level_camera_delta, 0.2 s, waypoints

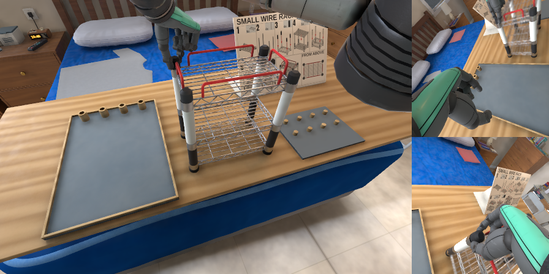R -77 217 453, -8 100 6, 50 -1 87, 10, tips 16 29 125, 16 64 126, 7 44 65, -10 43 57, -21 41 52. L -400 178 277, 10 99 -6, -52 0 -85, 27, tips 15 -18 124, 15 -76 125, 6 -44 74, -10 -40 66, -22 -39 60. Base. Head 6 39. Camera 678, -1 74 68, 100 1 0

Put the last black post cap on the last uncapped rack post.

R500502499500500500497t500501500i500499500m500500500r500500500l500500500 L500500500500499499499t500500500i500500500m500500500r500501500l501499499 B500500500 E497499
